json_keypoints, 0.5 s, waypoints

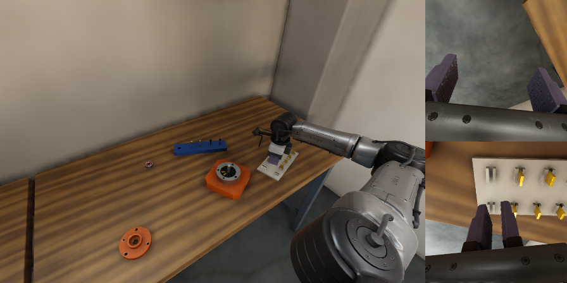R 89 -708 932, 0 1 -100, -23 -97 -1, 16. L 517 82 1158, 0 0 -100, 0 -100 0, 94. Base. Head -75 40. Camera 182 -82 1518, 20 -74 -65, -97 -26 0
{"right": {"points": [88.8, -708.3, 1052.1, 92.6, -690.1, 932.2, 84.4, -724.9, 932.0]}, "left": {"points": [517.1, 82.3, 1278.1, 517.1, 25.2, 1158.2, 517.0, 139.2, 1158.1]}, "base": [0.0, 0.0, 0.000], "head": [-1.308, 0.702]}

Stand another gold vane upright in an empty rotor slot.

{"right": {"points": [57.0, -728.1, 1040.9, 64.8, -711.8, 920.9, 49.8, -744.1, 920.8]}, "left": {"points": [517.1, 82.0, 1278.2, 517.1, 25.0, 1158.2, 517.1, 139.0, 1158.2]}}
